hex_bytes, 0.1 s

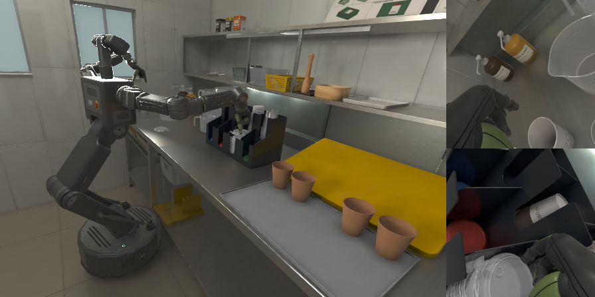R 121 356 1232, 16 99 -3, 17 0 99, 52, tips 15 1 125, 15 92 125, 6 44 66, -10 42 59, -22 41 53. L -663 215 1980, -11 99 13, -72 1 -70, 69, tips 15 12 123, 15 -101 125, 6 -43 74, -9 -41 66, -21 -39 59. Base. Camera 512, 2 36 93, 100 -6 0

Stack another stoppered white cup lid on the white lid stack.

81680884F8008008009E480080080080080080080080080080080080080080080080080080080080080047D800800800800800800800800800800800800800800800800800800
